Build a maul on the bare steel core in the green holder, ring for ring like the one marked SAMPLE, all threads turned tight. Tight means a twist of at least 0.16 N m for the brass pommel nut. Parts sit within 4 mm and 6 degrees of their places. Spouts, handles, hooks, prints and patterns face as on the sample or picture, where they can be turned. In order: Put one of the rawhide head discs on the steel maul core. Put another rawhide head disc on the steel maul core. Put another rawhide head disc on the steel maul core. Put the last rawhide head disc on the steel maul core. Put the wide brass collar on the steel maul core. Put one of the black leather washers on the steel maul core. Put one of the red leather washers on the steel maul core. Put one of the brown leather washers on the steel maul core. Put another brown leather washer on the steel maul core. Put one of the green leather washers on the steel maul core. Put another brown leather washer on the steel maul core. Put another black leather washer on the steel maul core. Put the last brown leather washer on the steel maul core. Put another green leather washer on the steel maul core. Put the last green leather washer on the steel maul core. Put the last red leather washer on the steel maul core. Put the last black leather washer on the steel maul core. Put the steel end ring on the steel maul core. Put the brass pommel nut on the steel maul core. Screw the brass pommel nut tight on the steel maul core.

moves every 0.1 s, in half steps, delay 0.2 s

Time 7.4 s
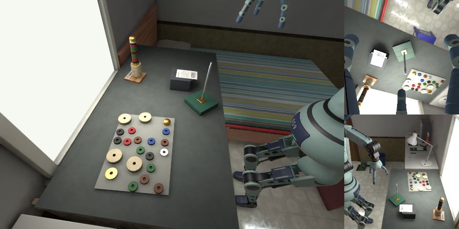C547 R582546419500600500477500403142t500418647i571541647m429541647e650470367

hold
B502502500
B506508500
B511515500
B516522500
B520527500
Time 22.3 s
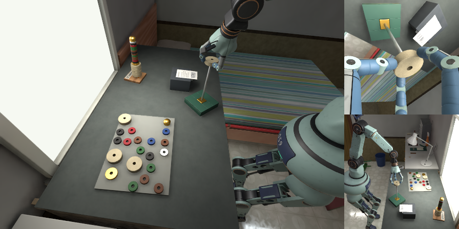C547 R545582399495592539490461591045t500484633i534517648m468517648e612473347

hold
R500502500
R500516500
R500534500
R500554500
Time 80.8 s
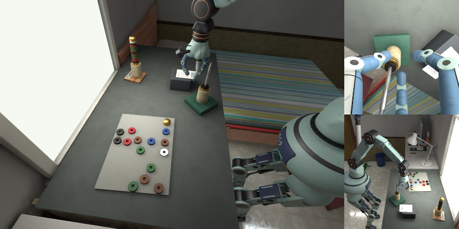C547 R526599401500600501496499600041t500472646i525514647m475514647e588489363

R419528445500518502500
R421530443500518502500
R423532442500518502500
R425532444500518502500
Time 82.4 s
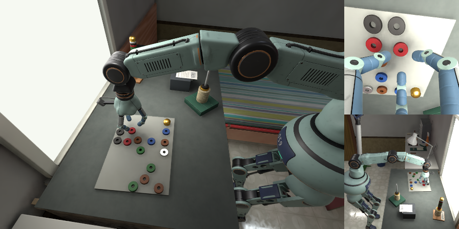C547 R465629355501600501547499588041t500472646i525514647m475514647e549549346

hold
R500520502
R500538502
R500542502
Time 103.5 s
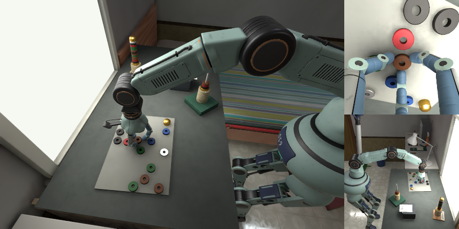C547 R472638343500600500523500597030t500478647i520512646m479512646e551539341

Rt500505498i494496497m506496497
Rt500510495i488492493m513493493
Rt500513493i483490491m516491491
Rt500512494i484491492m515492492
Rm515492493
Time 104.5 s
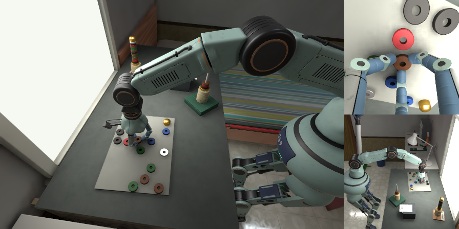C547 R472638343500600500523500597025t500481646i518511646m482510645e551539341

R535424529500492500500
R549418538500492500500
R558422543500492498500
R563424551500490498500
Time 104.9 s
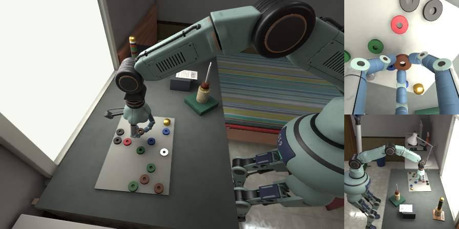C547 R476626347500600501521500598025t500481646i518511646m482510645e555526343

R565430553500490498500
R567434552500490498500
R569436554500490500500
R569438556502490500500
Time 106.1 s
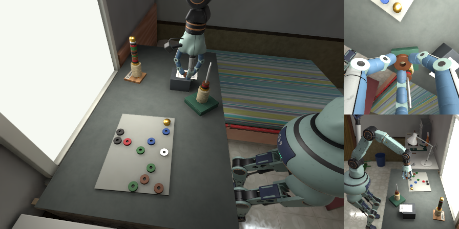C547 R521584384499600500498500600025t500481646i518511646m482510645e594483354

R575476560500490498500
R565488551500492498500
R548496540502494500500
R524500520
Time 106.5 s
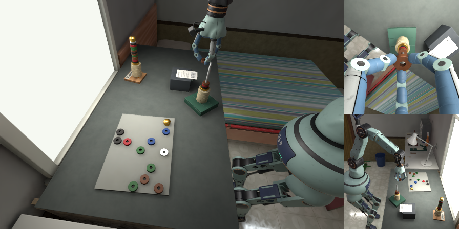C547 R538577397500600500491500600025t500481646i518511646m482510645e604478355

R506500505
hold
hold
R500512498
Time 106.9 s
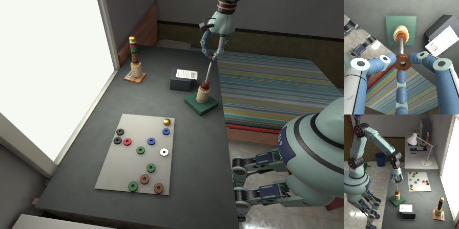C547 R544576403499600501489499599025t500481646i518511646m482510645e607476355

R500522496
R498522498
R498516500
R500514500
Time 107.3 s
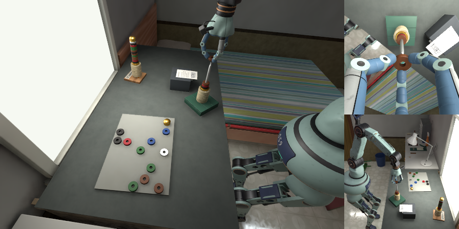C547 R544579403500600501489499599025t500481646i518511646m482510645e607477356

R500518500
R500528500
R500538500
R500554500m515494493
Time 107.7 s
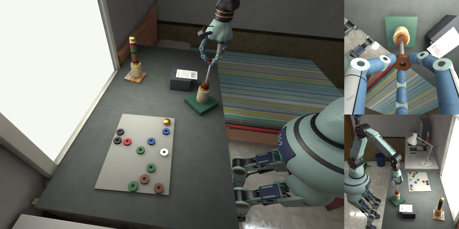C547 R544582403500600501489499599025t500481646i518511646m482510645e605478357

R500568500
R500570500
R500564500
R500550500
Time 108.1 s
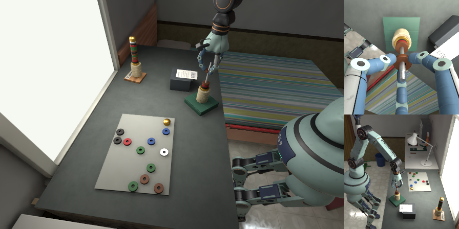C547 R544594403500600501489499599025t500481646i518511646m482511645e601481360

R500532500500500500500
R500516500
hold
hold
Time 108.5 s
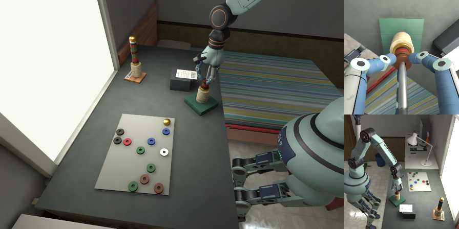C547 R544605402500600501489499599025t500481646i518511646m482511645e596484363

Rt500508497i487493494m511495496
R500498500t500503499i495498498m504498499
R500496500t500499500i501500500m499500500
R500494500t500497500i503501500m498502500
R500482498t500495500i504502500m496503500
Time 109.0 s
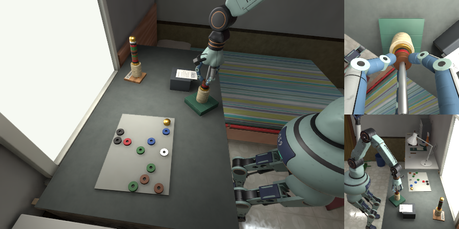C547 R544606402500600501489499599026t500481646i518511646m481511646e595484363

R499470490t500493500i505503500m495503500
R493468460m496502500
R482472431500502500500
R463488417500504500500
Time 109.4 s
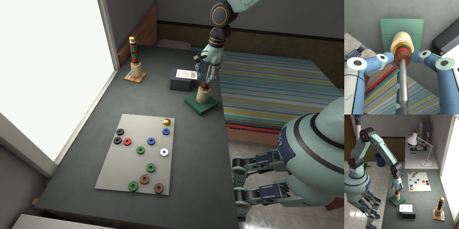C547 R544602402500600501489499599035t500475646i522513646m478513646e597483362

R447504418498504500500
R433514421498504500500
R427520426498506500500
R426526428500506500500
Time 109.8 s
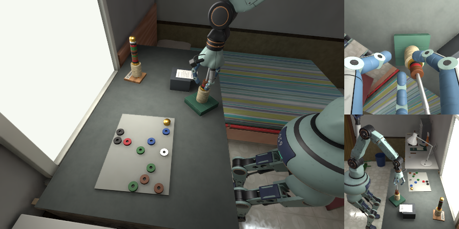C547 R537599385500600501491499600041t500472646i525515646m475514646e597481355

R424528432500506500500
R424530434
R424530438498504502500
R425532440498506502500
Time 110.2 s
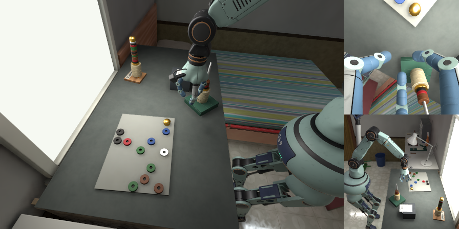C547 R521604369501600501495499600041t500472646i525515646m475514646e586487351

R423534440500506502500
R423536442500506502500
R425540442
R425542444498504502500
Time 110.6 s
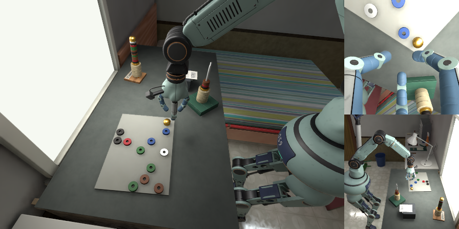C547 R504611355500600501499499600041t500472646i525515646m475514646e574497346

R425544444498506500500
R431546448500506500500
R438548451500504502500
R452542460
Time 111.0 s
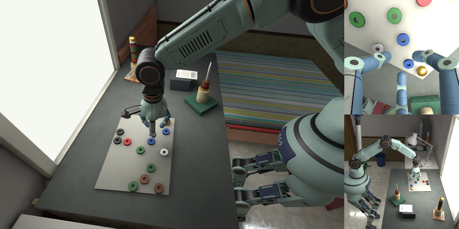C547 R488620342501600500503500600041t500472646i525515646m475514646e562513341

R468534473500502502500
R483518487
hold
hold
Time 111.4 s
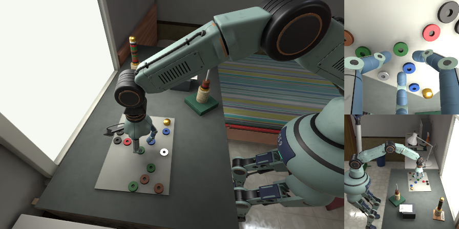C547 R477630332501600501506499600041t500472646i525515646m475514646e554527336

hold
R500520500
R500540498
R500540498
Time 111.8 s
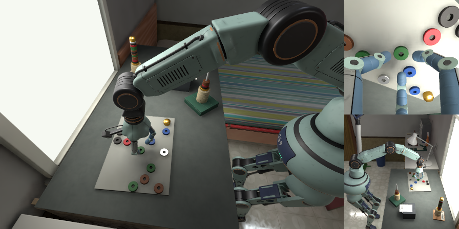C547 R476630332500600501506499600041t500472646i525515646m475514646e554528335

R500530500
R500516500
hold
R500502500
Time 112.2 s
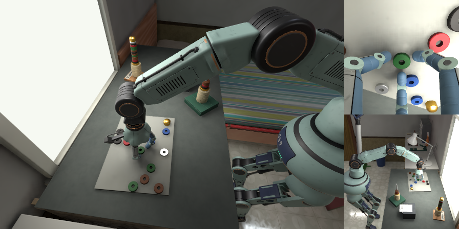C547 R476638332500600501506499600041t500472646i525515646m475514646e552533335

Rt500499501m500500501
Rt500504501i497498501m503498501
hold
Rt500505500i496498500m504497500
Rt500506500i495497500m505497500
Rt500506500i495497500m505497500
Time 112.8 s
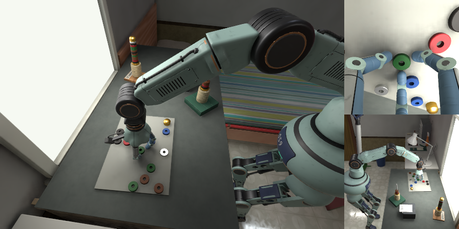C547 R476638332500600501506499600037t500474647i523514647m477514647e552533335

Rt500506500i495497500m505497500
Rt500502499i499499499m502499499
Rt500506497i493496496m508496496
Rt500510495i487492493m514492493
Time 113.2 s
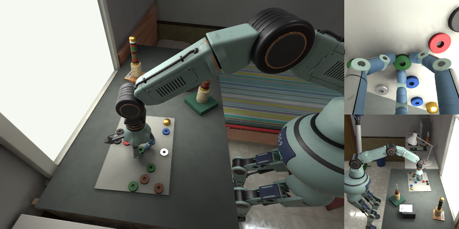C547 R476638332500600501506499600028t500480648i519511647m480511648e552533335

Rt500514494i483490491m517490491
hold
Ri484492492
hold
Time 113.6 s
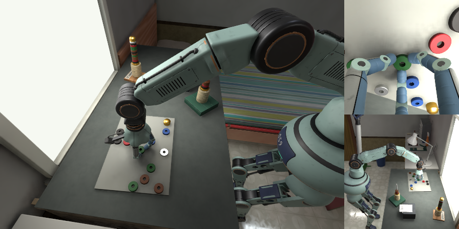C547 R476638332500600501506499600025t500481646i518510646m481511646e552533335

hold
R502484502
R507462507
R517440517
R528430528500498500500
R540426541500496500500
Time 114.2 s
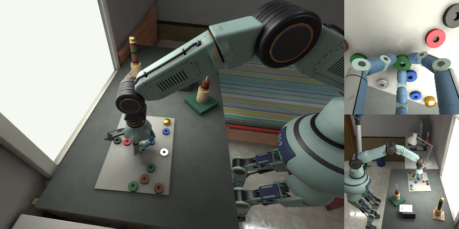C547 R478633333500600501506499600025t500481646i518510646m481511646e553530336

R548428548500496500500
R553430554500496498500
R555434556500496498500
R557438557500496498500i483493492m517490491
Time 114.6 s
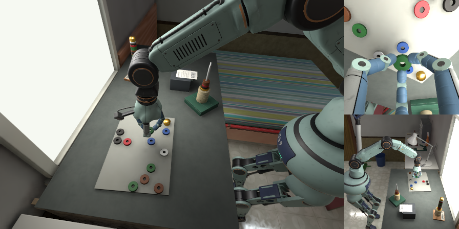C547 R486617342499600501503499600025t500481646i518510646m481511646e561513340

R559440559500496498500
R559442561500494498500
R561444561
R561448561500496500500
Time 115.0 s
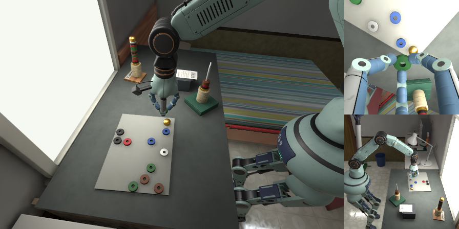C547 R499603356499600500500500600025t500482646i518511646m481511646e573499346

R561448561500496500500
R562450563500496498500
R562454563502496498500
R564456567502494498500
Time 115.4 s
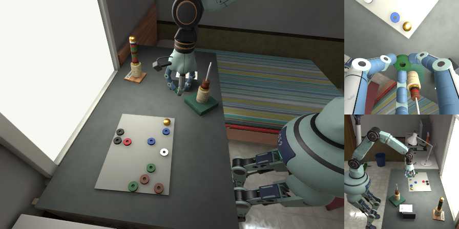C547 R512591369499600500497500600025t500482646i518511646m481511646e585488350

R566458567
R566462567500496498500
R566466567500496498500
R566472567502496500500
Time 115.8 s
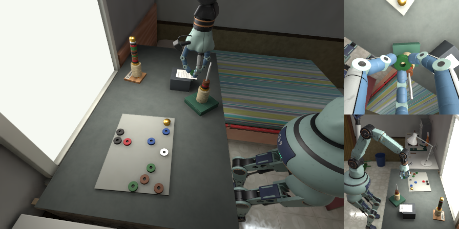C547 R526582384500600500493500600025t500482646i518511646m481511646e597481353

R564480565502496500500
R553490554500496498500
R539498539
R520500520
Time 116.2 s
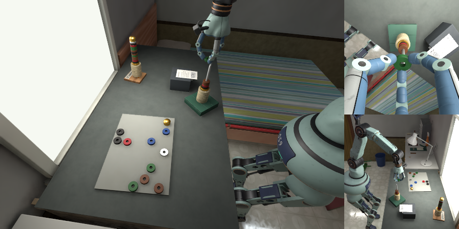C547 R540576399499600500490500599025t500482646i518511646m481511646e605477355

R506500505
R500500500502500500500
hold
hold
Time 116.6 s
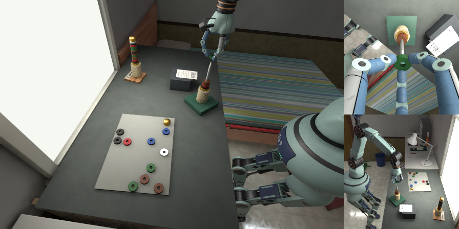C547 R544576403500600500489500599025t500482646i518511646m481511646e607477356

R500512498
R498524496
R498522496
R498516498
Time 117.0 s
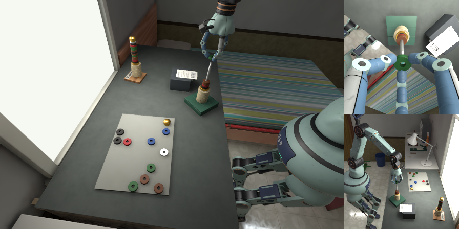C547 R544578403500600501489499599025t500482646i518511646m481511646e607477356

R500514500
R500518500
R500526500
R500534500
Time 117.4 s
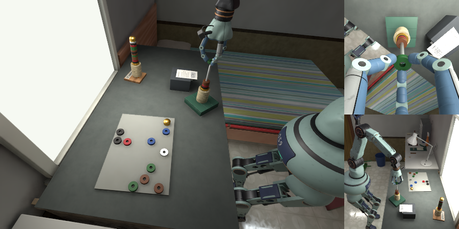C547 R544582402500600501489499599025t500482646i518511646m481511646e605477356

R500548500
R500562502
R500564502
R500560500
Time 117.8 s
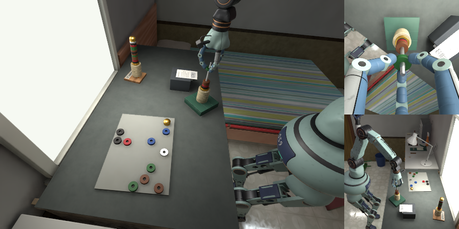C547 R544591402500600500489500599025t500482646i518511646m481511646e602479359

R500546500
R500530500
R500514500
hold
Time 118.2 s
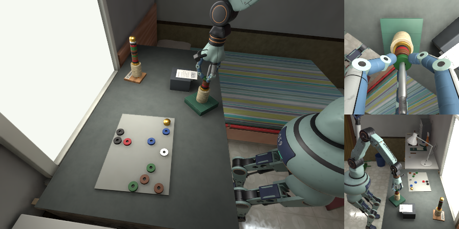C547 R544603402500600500489500599025t500482646i518511646m481511646e597483362

hold
Rt500509496i487495495m513492494
R500498500t500503499i495498499m505497499
Rt500499500i501500500m499500500
R500494500t500497500i503501500m498501500
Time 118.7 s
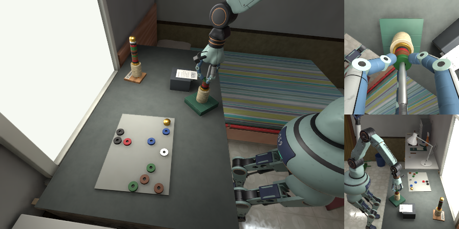C547 R544603402500600501489499599025t500481646i518511646m481511646e596484363

R500482498t500495499i504502499m496502499
R499468488t500491500i506504500m494504500
R494468456t500493500i504502500m496502500
R485474423m498501500
